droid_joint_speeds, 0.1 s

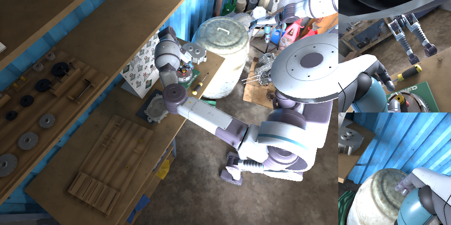R joints 62 140 -78 133 66 -11 48, 299 -654 152, 0 0 -100, 94 -35 0, 119, tips 21 -14 152, 30 130 154, 6 130 155. L joints 112 -4 -91 59 121 -102 -112, 659 -216 117, -1 0 -100, 100 5 -1, 10, tips 24 -37 133, 26 -80 135, 8 -54 92. Torso joints 446. Base. Camera 324 556 1185, 23 -37 -90, -89 -44 -5

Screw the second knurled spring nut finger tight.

[0.00, 0.01, -0.01, 0.00, 0.00, 0.01, 0.00, 0.00, 0.000, 0.000, 0.000, 0.000, 0.000, 0.000, 0.000, 0.000, 0.000, -0.04, 0.10, 0.09, 0.07, 0.02, 0.32, 0.57, 0.92, 0.000, 0.000, 0.000, 0.000, 0.000, 0.000, 0.000, 0.000, 0.000, 0.000, 0.000, 0.000, 0.00]
